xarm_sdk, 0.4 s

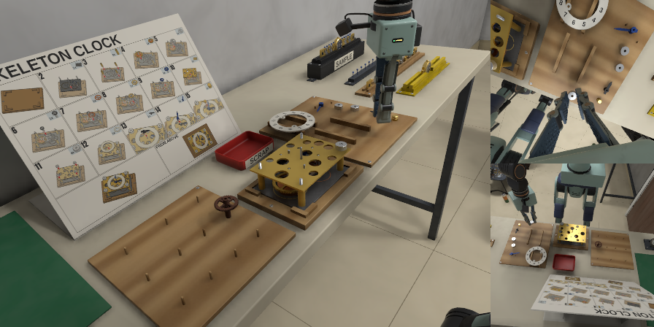R 400 -231 58, 0 0 -100, 62 -78 0, 19. Base. Camera 130 451 396, 60 -60 -53, -75 -65 -11
arm.set_servo_cartesian([399.7, -231.2, 57.7, 179.9, 0.1, 38.6])
arm.set_gripper_position(117)
base.move(0.0, 0.0, 0.0)

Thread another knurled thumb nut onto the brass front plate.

arm.set_servo_cartesian([425.9, -146.3, 76.7, 180.0, 0.3, 87.3])
arm.set_gripper_position(81)
